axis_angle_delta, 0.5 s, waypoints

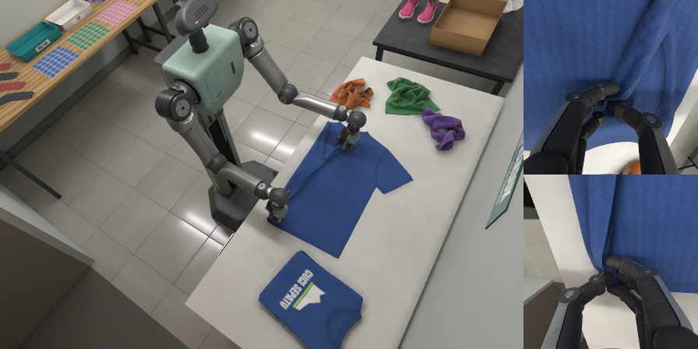R 483 -256 830, -23 1 -97, 97 -2 -23, 2, tips 0 -5 142, 23 2 145, 0 14 147, -23 0 143. L 588 244 828, -21 0 -98, -98 0 21, 0, tips 0 3 142, 23 3 143, 0 -14 148, -23 1 143. Base. Camera 971 -744 2266, -39 38 -84, 83 54 -14

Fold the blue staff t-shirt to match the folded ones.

right position: 0.0 0.0 0.0; rotation: 0.25 0.23 0.94 0.1; gripper: 4.8; thumb: 0.0 -2.9 0.2; index: 0.0 3.0 0.2; middle: 0.0 1.7 0.0; ring: 0.0 3.3 0.4
left position: 0.0 0.0 0.0; gripper: 4.7; thumb: 0.0 3.1 0.3; index: 0.0 -3.6 0.3; middle: 0.0 -1.8 -0.2; ring: 0.0 -3.3 0.4
base: 0.0 0.0 0.0
